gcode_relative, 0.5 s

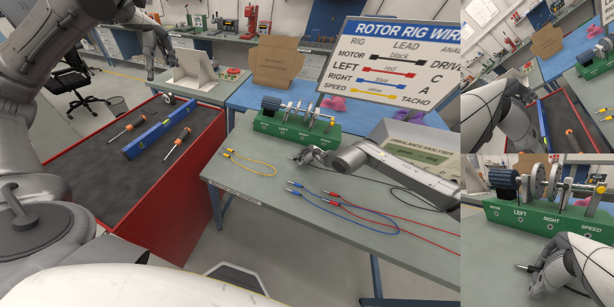R 667 -153 2, 4 50 -87, 100 -8 0, 0, tips 18 39 121, 20 62 122, 7 47 77, -11 43 69. L 569 362 389, 0 0 -100, -100 0 0, 104, tips 9 10 133, 25 -112 135, 6 -113 135, -11 -113 131. Base. Camera 130 23 565, 65 19 -74, 28 -96 0

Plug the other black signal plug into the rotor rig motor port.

T1 G91 G1 X1.6 Y2.3 Z21.0 A1.0 B0.4 C-2.8 S0.0
T1 M100 (index) -0.4 0.6 1.3
T1 M100 (middle) 0.1 0.1 -5.0
T1 M100 (ring) 0.0 1.1 -5.2
T2 G91 G1 X0.4 Y0.1 Z-0.2
